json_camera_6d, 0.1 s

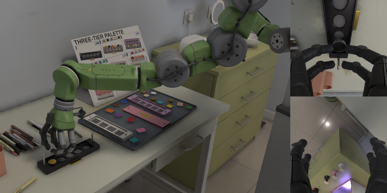R 391 -189 1603, -7 90 44, -100 -5 -4, 126, tips 18 -74 147, 18 74 147, -18 74 147, -18 -74 147. L -285 175 1068, -24 94 25, 72 34 -60, 20, tips 18 18 130, 18 -17 131, -18 -15 130, -18 14 129. Base. Camera 695, 6 -90 -44
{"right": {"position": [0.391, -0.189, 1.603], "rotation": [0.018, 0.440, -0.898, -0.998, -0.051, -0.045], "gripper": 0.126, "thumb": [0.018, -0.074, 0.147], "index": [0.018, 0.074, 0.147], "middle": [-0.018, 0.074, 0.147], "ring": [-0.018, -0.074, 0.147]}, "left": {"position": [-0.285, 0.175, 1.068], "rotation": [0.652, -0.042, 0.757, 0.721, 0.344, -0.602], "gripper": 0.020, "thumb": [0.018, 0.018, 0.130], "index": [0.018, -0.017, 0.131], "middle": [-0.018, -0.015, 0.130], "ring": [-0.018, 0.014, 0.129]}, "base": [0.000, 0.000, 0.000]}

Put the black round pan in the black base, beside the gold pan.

{"right": {"position": [0.391, -0.189, 1.603], "rotation": [0.018, 0.440, -0.898, -0.998, -0.051, -0.045], "gripper": 0.126, "thumb": [0.018, -0.074, 0.147], "index": [0.018, 0.074, 0.147], "middle": [-0.018, 0.074, 0.147], "ring": [-0.018, -0.074, 0.147]}, "left": {"position": [-0.286, 0.174, 1.069], "rotation": [0.651, -0.041, 0.758, 0.721, 0.346, -0.601], "gripper": 0.005, "thumb": [0.018, 0.016, 0.129], "index": [0.018, -0.014, 0.129], "middle": [-0.018, -0.015, 0.130], "ring": [-0.018, 0.014, 0.129]}, "base": [0.000, 0.000, 0.000]}
